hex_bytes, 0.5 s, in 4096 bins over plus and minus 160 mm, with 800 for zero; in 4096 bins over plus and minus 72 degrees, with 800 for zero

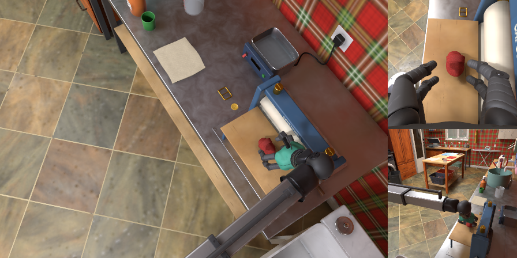R 265 1103 331, -30 85 43, 81 -2 59, 58, tips 18 -37 147, 18 37 147, -18 37 147, -18 -37 147. Camera 1279, 0 94 35, 100 0 0

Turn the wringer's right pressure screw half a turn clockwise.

8538892F4861B296F9897800800800800800800800800800800800800
